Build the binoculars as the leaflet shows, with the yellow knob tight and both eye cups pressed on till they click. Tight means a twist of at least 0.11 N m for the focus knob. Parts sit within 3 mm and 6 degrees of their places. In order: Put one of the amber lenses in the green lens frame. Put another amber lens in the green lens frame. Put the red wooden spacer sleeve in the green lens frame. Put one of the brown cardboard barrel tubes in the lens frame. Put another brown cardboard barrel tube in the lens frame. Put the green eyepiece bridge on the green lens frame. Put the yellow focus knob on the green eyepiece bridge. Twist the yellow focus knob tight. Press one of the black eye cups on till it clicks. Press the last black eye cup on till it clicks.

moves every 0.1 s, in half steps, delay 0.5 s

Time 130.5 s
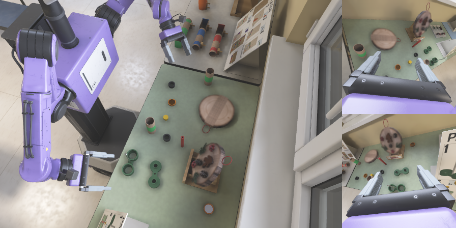C562 R449701303581557510496522402094e413618363 L510704430538562431426476437094e456686543

hold
R500496500 L500496500
R500488500e500488500 L500488500e500488500
R500476500e500474500 L500476500e500476500
R500462500e501460497 L500462500e500460500
R500450500e498452501 L500450500e500452500
R500438500e495448507 L500438500e502444499
R500436500e495448507 L500436500e502444499
R500442500e497448504 L500442500e502446499
R500446500e500448500 L500448500e500448500
R500448500e500448500 L500448500e500448500
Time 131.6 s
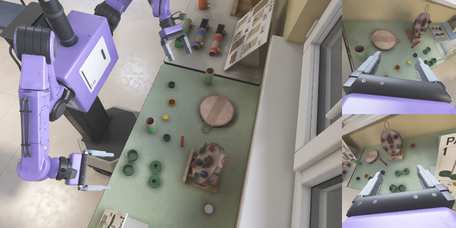C562 R449697303581557510496522402094e413613363 L510699430538562431426476437094e456680543

R500448500e500448500 L500446500e500448500
R500450500e501448497 L500450500e500450500
R500450500e501448497 L500450500e500448500
R500450500e501448497 L500448500e500448500
R499448498e500448500 L500448500e500448500
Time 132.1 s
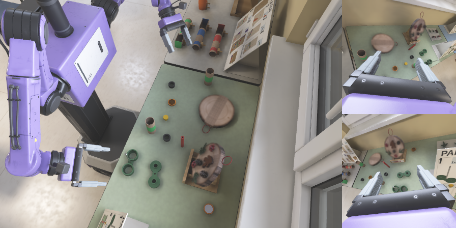C562 R449685303581557510496522402094e412603364 L510687430538562431426476437094e457670543

R499448498e500448500 L500448500e500448500
R500448500e500448500 L500448500e500448500
R500448500e500448500 L500448500e500448500
R500448500e500448500 L500450500e500448500
R500450500e500448500 L500450500e500450500
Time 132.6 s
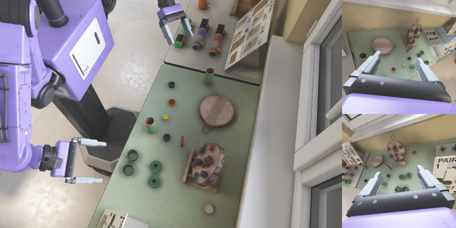C562 R449673303581557510496522402094e412590364 L511675430538562431426476437094e457657543

R500452500e501450497 L500452500e498450501
R500460500e505450493 L498460501e498454501
R498472501e506462490 L498472501e498464501
hold
R500496500
